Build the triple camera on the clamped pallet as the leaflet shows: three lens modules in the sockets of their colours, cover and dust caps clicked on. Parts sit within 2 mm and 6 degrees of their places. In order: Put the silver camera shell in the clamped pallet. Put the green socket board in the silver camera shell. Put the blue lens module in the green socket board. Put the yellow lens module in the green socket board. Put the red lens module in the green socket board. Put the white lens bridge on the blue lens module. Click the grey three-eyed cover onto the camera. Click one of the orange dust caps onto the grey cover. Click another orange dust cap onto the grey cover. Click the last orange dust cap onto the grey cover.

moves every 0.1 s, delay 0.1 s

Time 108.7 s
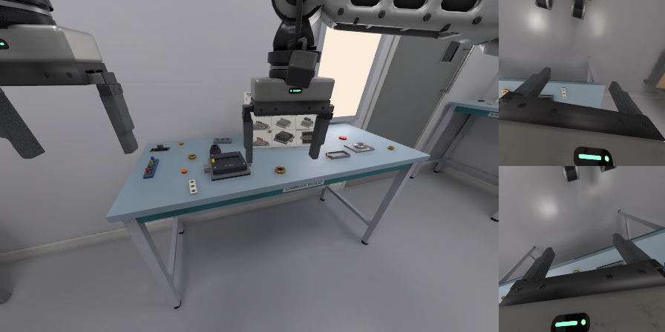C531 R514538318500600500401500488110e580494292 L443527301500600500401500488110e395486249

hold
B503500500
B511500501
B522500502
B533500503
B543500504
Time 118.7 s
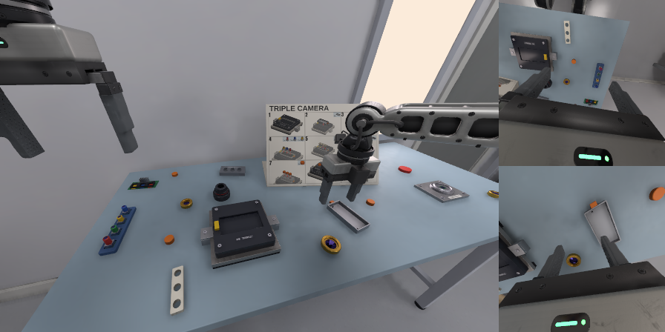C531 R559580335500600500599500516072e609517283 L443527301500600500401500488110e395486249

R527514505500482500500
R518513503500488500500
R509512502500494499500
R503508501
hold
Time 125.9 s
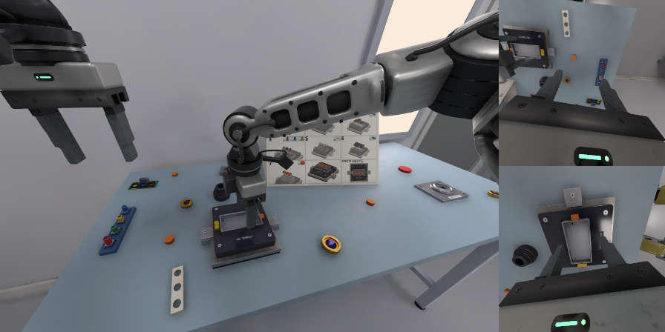C531 R499578321500600500540500409064e563501302 L441536311500600499400500492070e395489254

R547489482500456500500 L492541542501505500500e507514526
R549492481500454500500 L492541542501505500500e508517528
R549493482500454499500 L492541542501504500500e510520529
R549492482500454499500 L492538539501504500500e511520527
R549492481499453499500 L493534535501504500500e511519524
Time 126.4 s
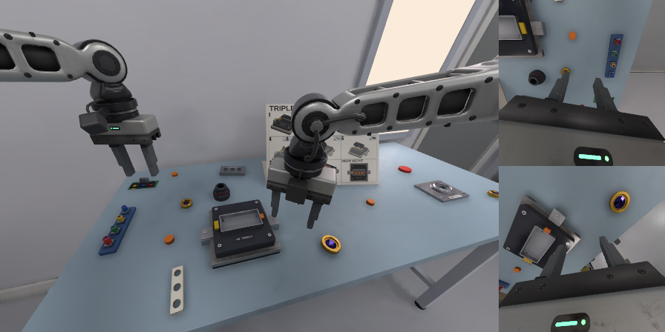C531 R525572312499600501595501469064e591504293 L437558333500600499400500500046e400498270

R549492481500453499500 L495524526501503500500
R549492482500454499500 L497515517
R550492481500454499500e539525459 L499507508501501500500
R549492482500454499500e534527457
R545493483499458499500e527529460
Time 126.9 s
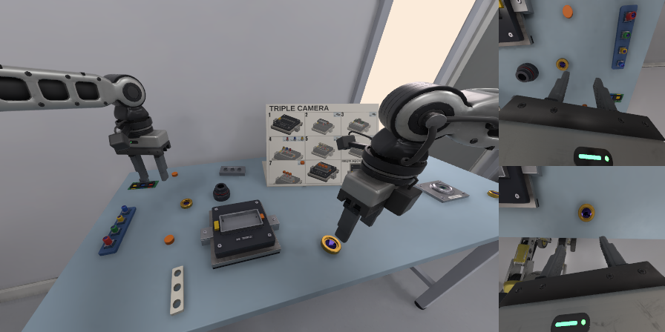C531 R551568301499600501584500554064e616516274 L435568343500600500400500505046e404505278

R539494485499463499500e520528465
R529496489499473499500
R519497493500483499500
R509499497500491499500
hold
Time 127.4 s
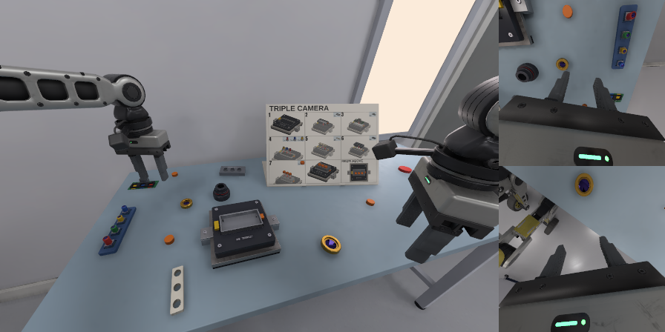C531 R567565295500600501546500589064e626529257 L435567343500600500400500505046e404505278

hold
B501500501
B510500511
B525501528
R499500502 B539501544
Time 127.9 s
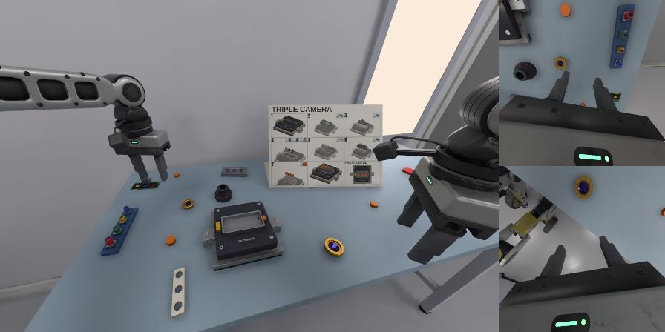C531 R568565295500600501545499589064e626529254 L435567343500600501400500504046e404505278

L498502501 B546502551
R500500501 B543502549
B532501537
B516500518
L502498499
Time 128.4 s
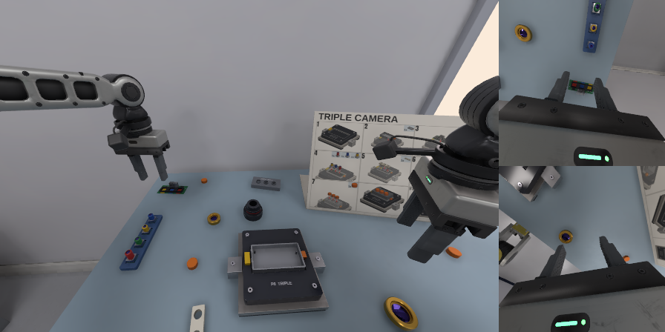C531 R568565295500600500545500589064e626529254 L435568343500600500400500505046e404505277

R501499498
hold
hold
hold
hold
L499506512503500500500
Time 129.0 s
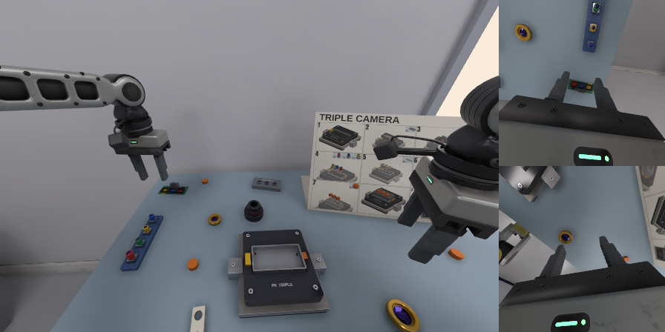C531 R568565295500600500545500589064e626529257 L435567343500600500400500505046e404505278

L497512525507500500500
L495519539510501500500
L494523548513501499500
L494526548513501499500e512521516
L494526542512501500500e513520515
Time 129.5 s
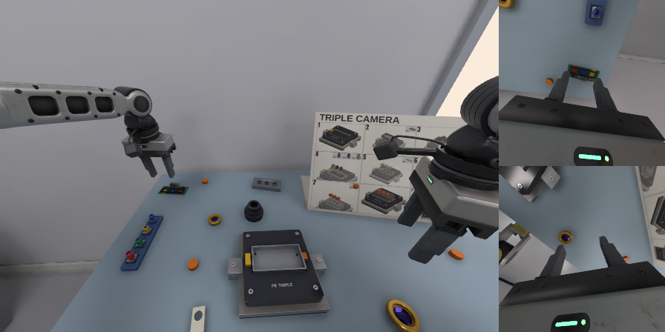C531 R568565295500600500545500589064e626529257 L433575358501599514400500505046e407512284

L497523527508500500500e509516510
L499519512504500500500
L499510504502500500500
hold
hold
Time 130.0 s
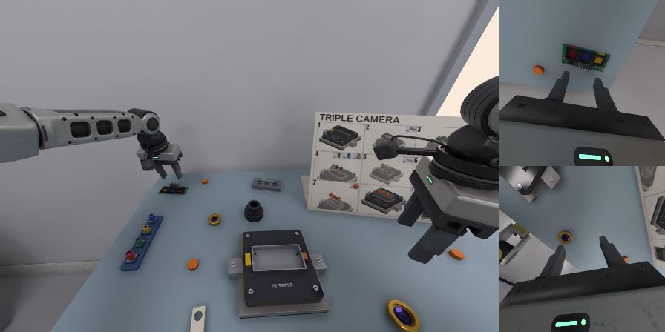C531 R568565295500600500545500589064e626529257 L431586371501597525400500506046e411519289

hold
hold
L500508499
L500516499
L500518499
L500515500
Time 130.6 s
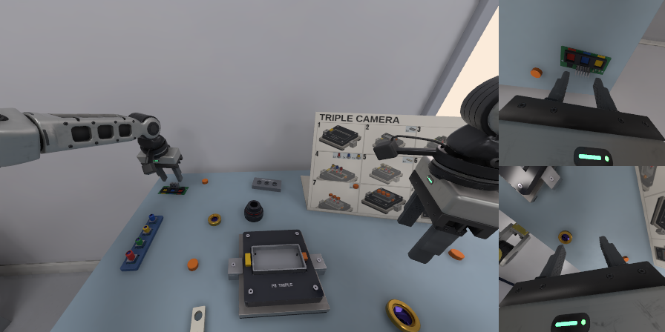C531 R568565295500600500545500589064e626529257 L431589371501597526400500506046e410521289

L500509500
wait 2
L500500500
hold
L500500500500499500460
L500500500500499500460
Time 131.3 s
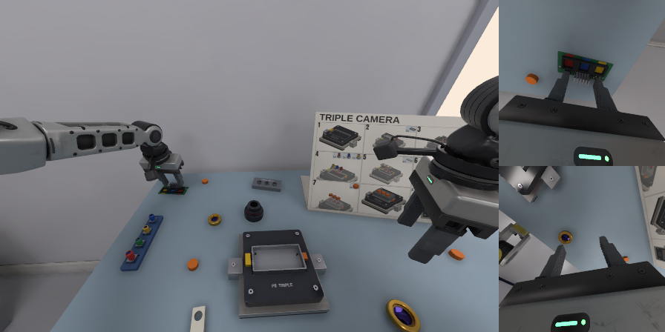C531 R568565295500600500545500589064e626529257 L431593371501597526400500506046e410523289

L500500500500500500465
hold
hold
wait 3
L500488500
L502476498
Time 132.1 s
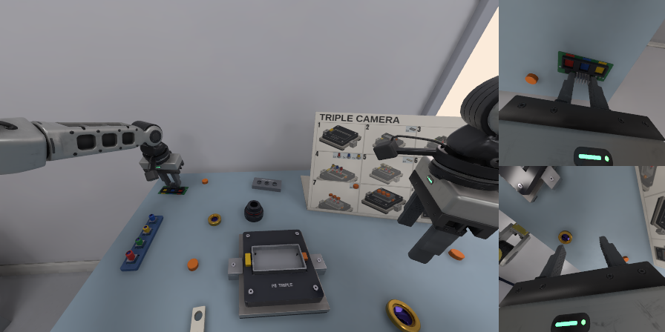C531 R568565295500600500545500589064e626529257 L431593370501597526400500505027e410523289

L511465491e498477493
L521464483e498471490
L531473475500499500500e498473489
L540486467499498500500e500476489
L544494464499498500500e504479492
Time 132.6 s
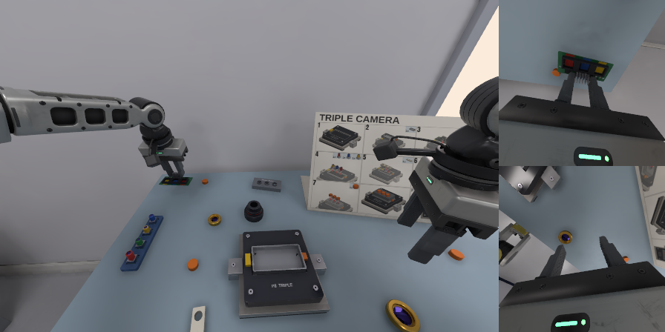C531 R568565295500600500545500589064e626529257 L442577362501597526400500504027e409511285

L545497463500498499500e507480494
L545499463e511482496
L545499463499499500500e515483498
L545499463499498500500e519484500
L545498463e522484500
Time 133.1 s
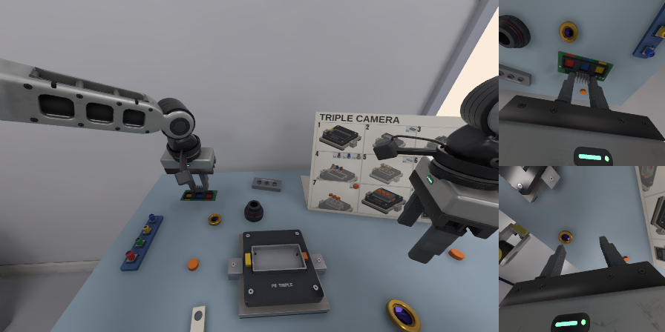C531 R568565295500600500545500589064e626529257 L466576342500597526400500501027e414501282

L545498463500499499500e525485500
L545498463500498499500e529486500
L545498464499498500500e532487500
L545498464499499500500e535488499
L544498463500499500500
